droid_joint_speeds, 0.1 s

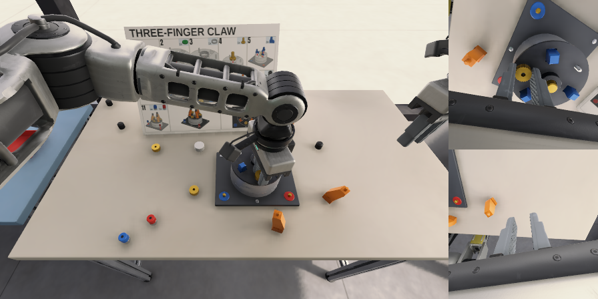R joints 94 78 -90 112 -88 94 17, 379 -367 192, 0 0 -100, 29 -96 0, 22. L joints 88 -1 -101 91 87 -79 -164, 356 -82 93, 0 0 -100, 97 24 0, 24. Torso joints 472. Base. Head 0 52. Camera 115 0 488, 62 0 -78, 0 -100 0

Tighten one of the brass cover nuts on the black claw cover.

[0.00, -0.01, 0.00, -0.01, 0.00, 0.00, -0.01, 0.80, 0.00, 0.00, 0.00, -0.02, 0.00, 0.00, -0.01, 1.00, 0.001, 0.000, 0.000, 0.00, 0.00, 0.00]
